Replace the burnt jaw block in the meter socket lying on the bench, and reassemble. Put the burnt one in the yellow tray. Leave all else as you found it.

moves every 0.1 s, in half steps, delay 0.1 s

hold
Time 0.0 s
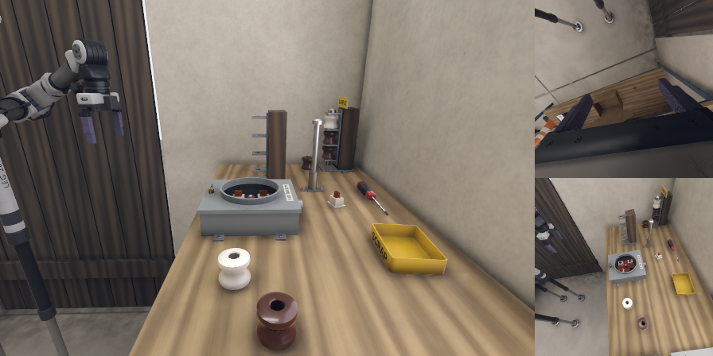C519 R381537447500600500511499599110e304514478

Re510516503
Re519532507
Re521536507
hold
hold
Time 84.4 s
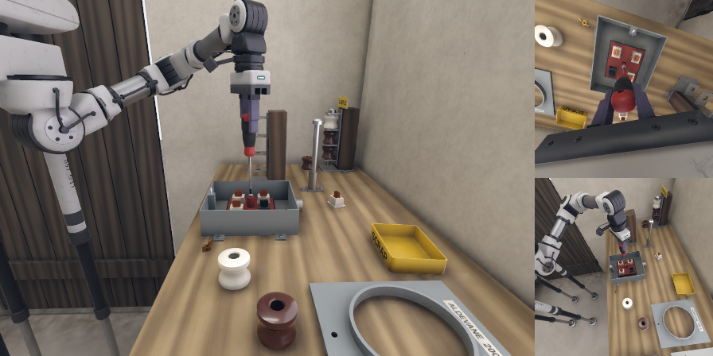C519 R490524409500600500449500586031e426490468

R501504498500412500500
R502504499500392500500
R502504499499388502500e488472492
R502506501499386502500e493484496
R502506501500386500500e502502501
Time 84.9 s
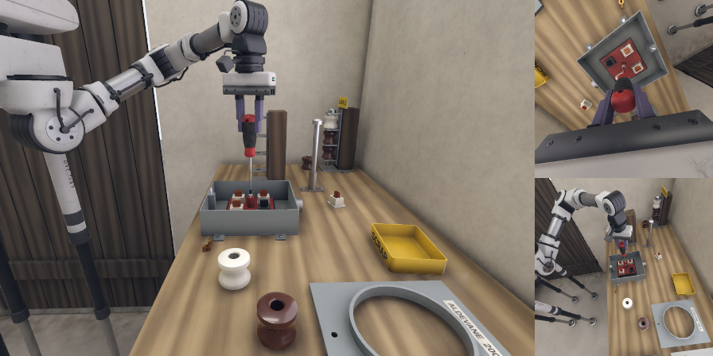C519 R491525409500600500402500520031e423484467

R502506501500388500500e498498499
R502506501500388500500e502502499
R502506501502386501500e500500500
R502506501502386501500e502504501
R502506501500388500500e503510503
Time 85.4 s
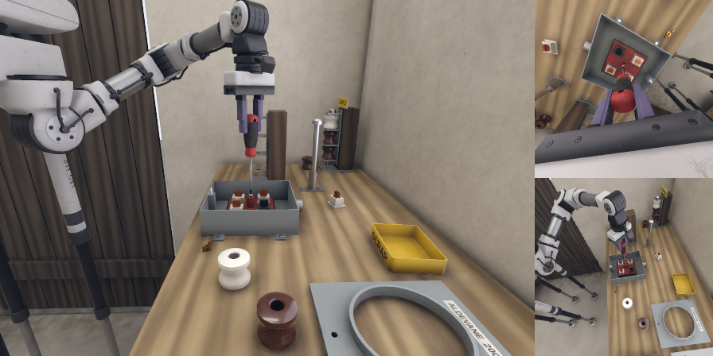C519 R491525409500600500433500425031e423483467

R501506502500388500500e499504502
R501506502502386501500e499500502
R499506502502386501500e498498501
R499506502502388501500e501506502
R499506502500388500500e496498501
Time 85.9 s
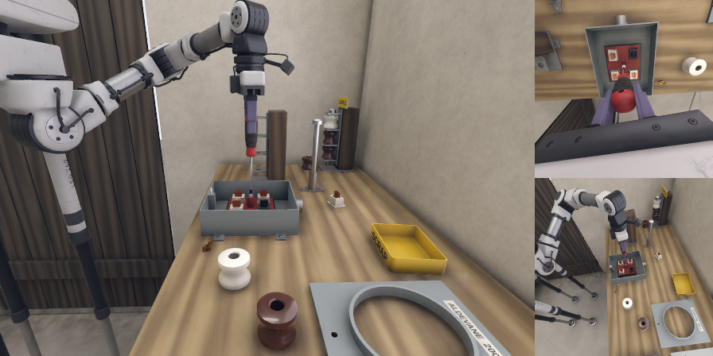C519 R491525409500600500531500405031e423483467

R499506502500386500500e500502500
R500506500502386501500e500500500
R500506500501388502500e504504501
R500506500501388502500e498498501
R499506502500388500500e500500500
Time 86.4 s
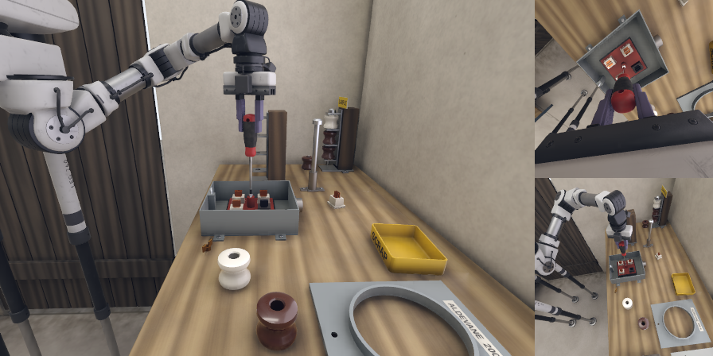C519 R491525409500600500598500478031e423483467

R499506502502394501500
R500506500502432501500e495488496
R500506500502474501500
hold
hold
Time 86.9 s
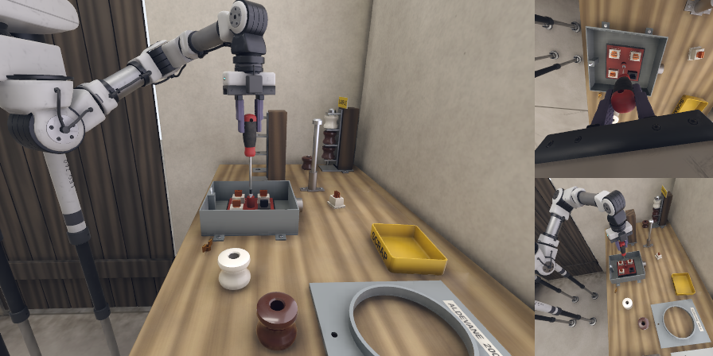C519 R491525409500600500593500538031e422481467

R500490500500500500507
R501474502500502500500
R502456515501512496500
R501448532503526489500
R504454562506550479500
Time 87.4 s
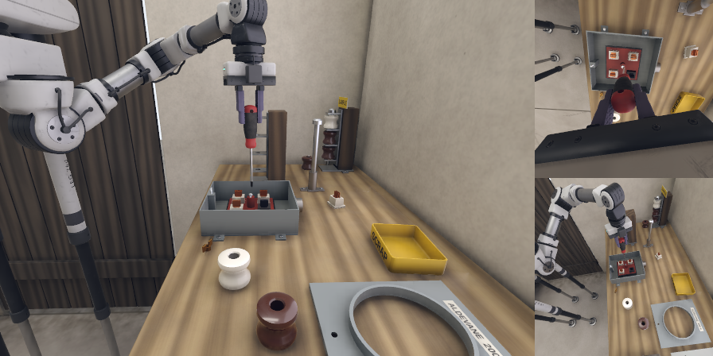C519 R491518411503600500595497532031e421480466

R508470586511572470500
R508496590519584466500
R508520584525586466500
R509544574533584468500
R507562567537582467500
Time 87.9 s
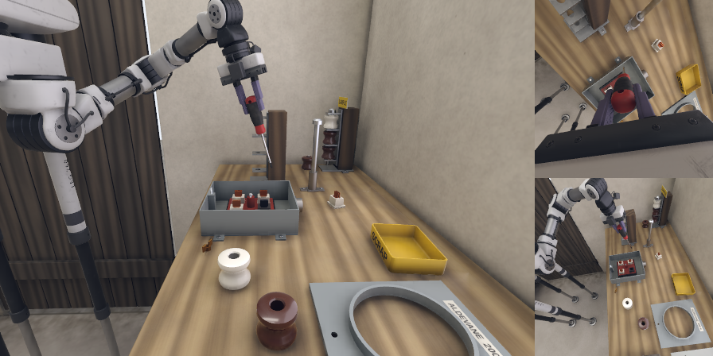C519 R493516433532595504588471463031e406490478

R507576561543578469500
R506584556547576470500
R507586552550572471500
R506582550552564472500
R503570539542546479500
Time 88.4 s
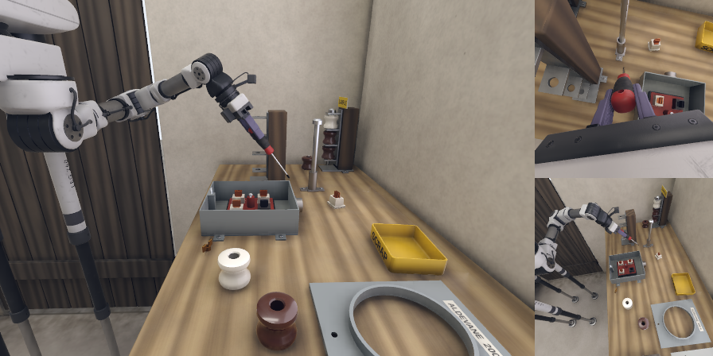C519 R495537449562578509533484407031e385515487

R501558523529530488500
R497548510514514494500
R491544502
R482542499500500500500
R472544496
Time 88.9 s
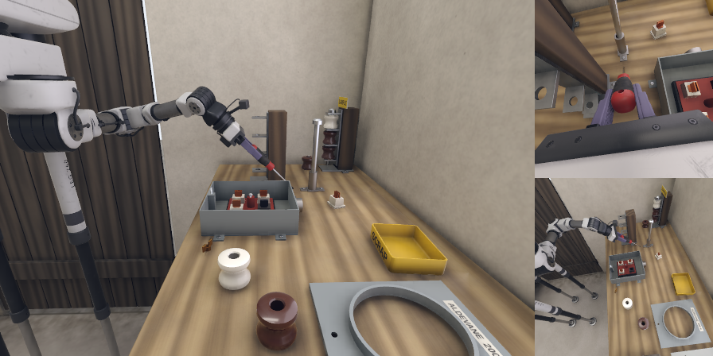C519 R494552453570570510514500401031e374529487

R468548495
R470550495
R474552496
R478552498
R480552496
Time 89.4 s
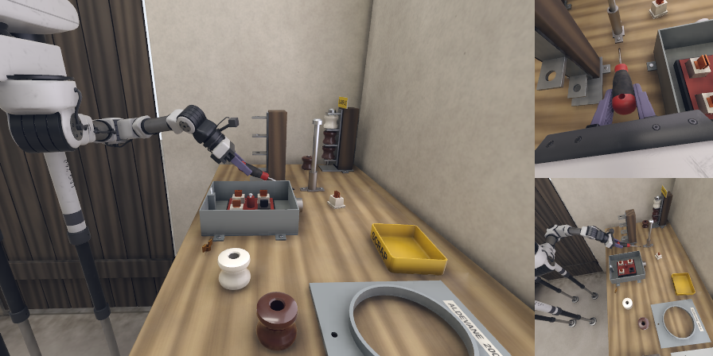C519 R486565452571570510514500401032e364538484

R482550497
R488546498
R492540498499500504500
R496532499
R498524499
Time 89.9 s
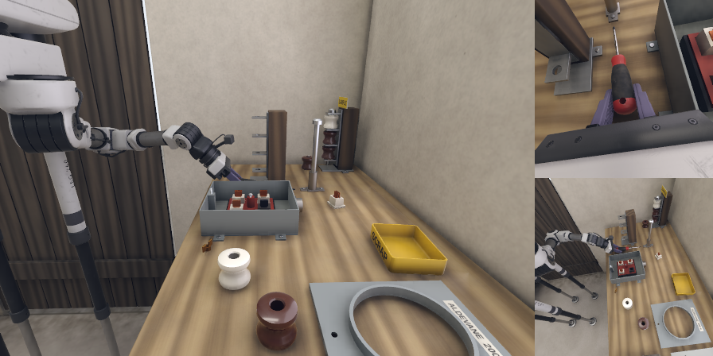C519 R483577452570571510514500401032e359546481

hold
hold
R500502500
hold
hold
R500504500
R500506500
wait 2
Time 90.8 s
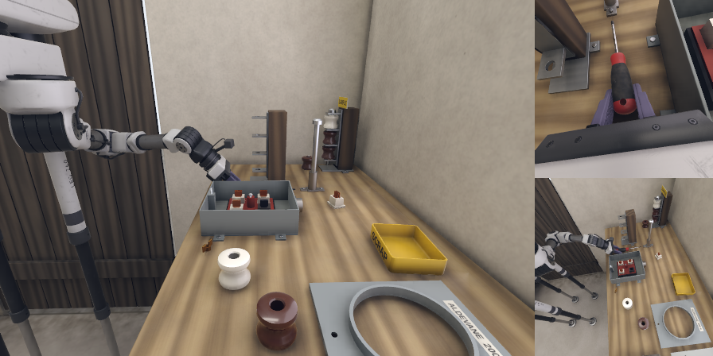C519 R483579452570571510514500401031e359548481

R500504500
R500502500500500500519
hold
hold
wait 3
R501498504
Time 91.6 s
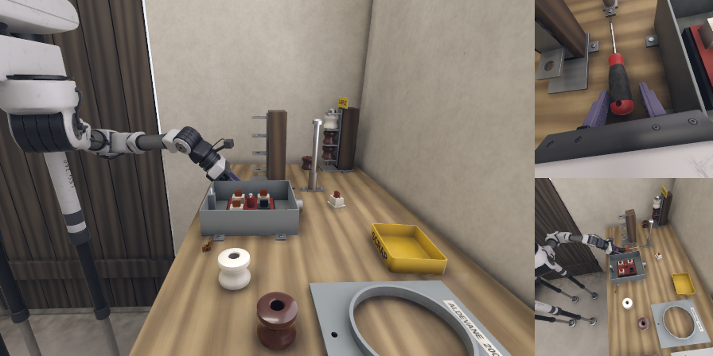C519 R483579451570571510513500401050e359548480

R501478502
R502454501
R500448500
R500454500
R500472500
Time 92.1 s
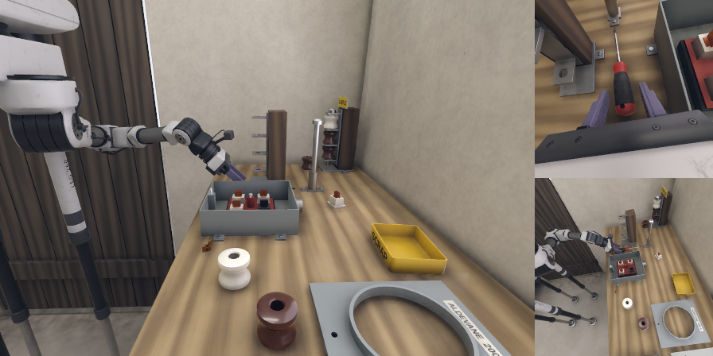C519 R483571452570571510514500401050e360543482

hold
hold
hold
hold
R501472496499502502497
R501446490e513458512
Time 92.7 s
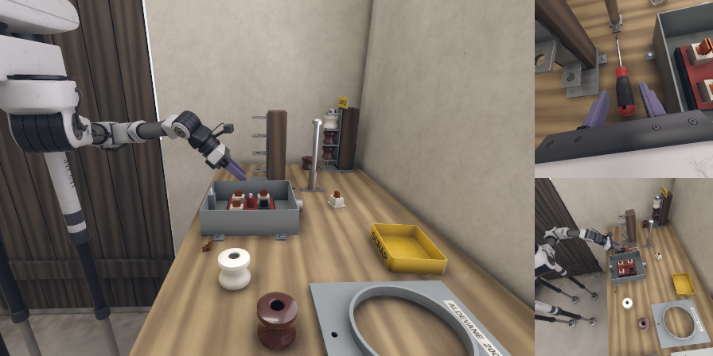C519 R483567452570571510514500401050e360541483

R506436466499504504500e535446517
R513440443498506506500e557448517
R519460424500506506497e579456515
R520482414501504504500e587466509
R519498408501504504497
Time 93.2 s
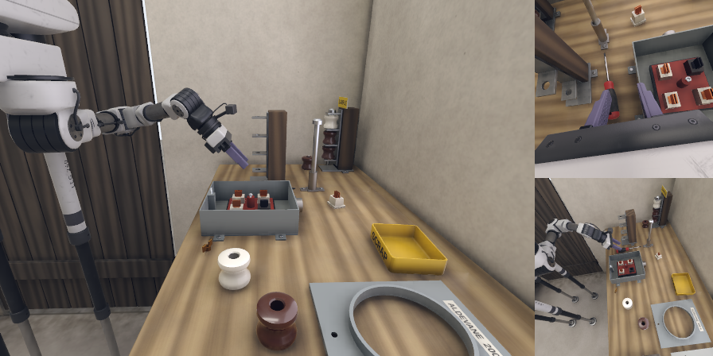C519 R486553438567574506509500400044e372529487

R521508408499504504500
R521518410499504504497
R520522414499504504500
R515518429499504502497
R512514447
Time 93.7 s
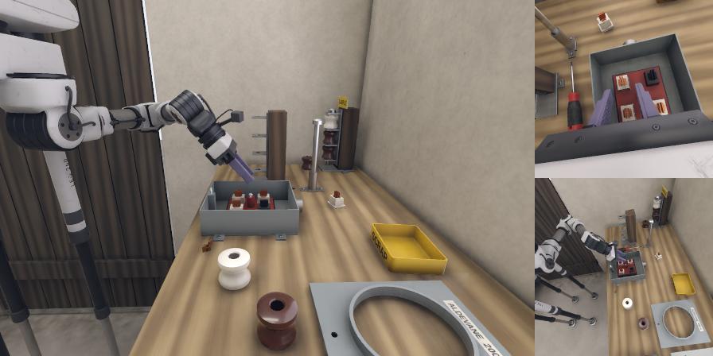C519 R491557414565576504506500400035e399525485

R506508473500502500497
R503502490
R500500500500500500497
hold
hold
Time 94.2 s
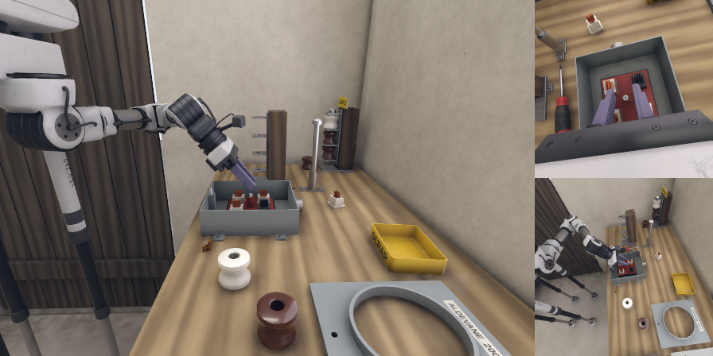C519 R492558409565576503505500400029e407525483

R499508502499500502500
R499518502
R499530502
R499538502
R500538500
R500532500
